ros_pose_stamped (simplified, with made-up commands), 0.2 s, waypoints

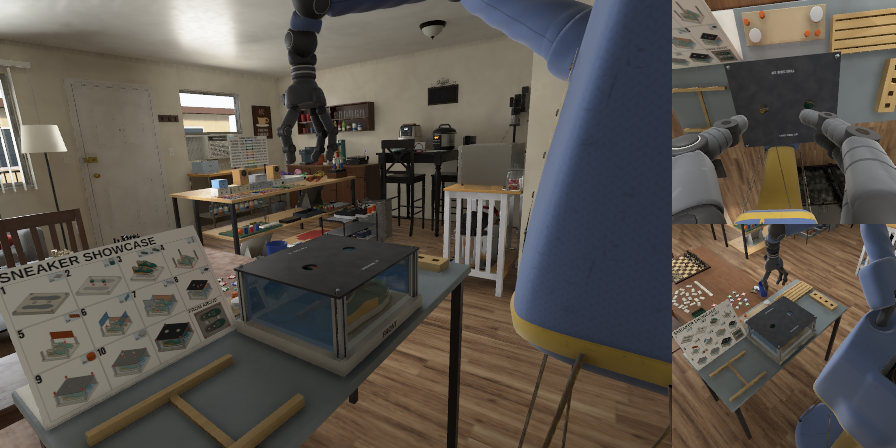R 710 -59 442, -2 0 -100, -9 -100 0, 79, tips 0 -60 177, 15 30 178, -15 53 178. Base. Camera 55 610 476, 64 -74 -23, -76 -65 -4
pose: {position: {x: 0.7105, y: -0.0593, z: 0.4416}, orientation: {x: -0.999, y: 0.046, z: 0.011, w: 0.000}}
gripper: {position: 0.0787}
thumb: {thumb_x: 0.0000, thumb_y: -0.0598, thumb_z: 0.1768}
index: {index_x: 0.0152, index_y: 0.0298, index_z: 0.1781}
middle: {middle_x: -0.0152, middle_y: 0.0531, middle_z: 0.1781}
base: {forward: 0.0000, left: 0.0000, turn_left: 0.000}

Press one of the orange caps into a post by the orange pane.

pose: {position: {x: 0.7546, y: -0.0470, z: 0.4698}, orientation: {x: -0.998, y: 0.070, z: 0.007, w: -0.003}}
gripper: {position: 0.0611}
thumb: {thumb_x: 0.0000, thumb_y: -0.0483, thumb_z: 0.1767}
index: {index_x: 0.0152, index_y: 0.0249, index_z: 0.1781}
middle: {middle_x: -0.0152, middle_y: 0.0411, middle_z: 0.1781}
base: {forward: -0.0001, left: 0.0000, turn_left: 0.000}
